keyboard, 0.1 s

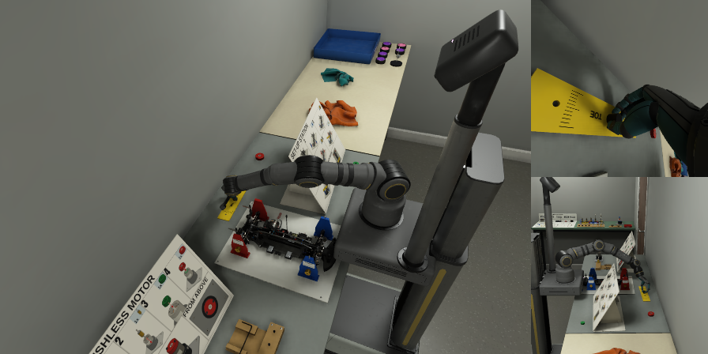R -195 1046 1005, 27 94 21, -61 0 79, 11, tips 13 29 104, 18 53 105, 3 51 105. Base. Camera 1066, -4 68 73, 100 6 0

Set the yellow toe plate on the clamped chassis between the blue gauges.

> r5 x11 thumb 0 -3 1 index 0 1 0 middle 0 1 0
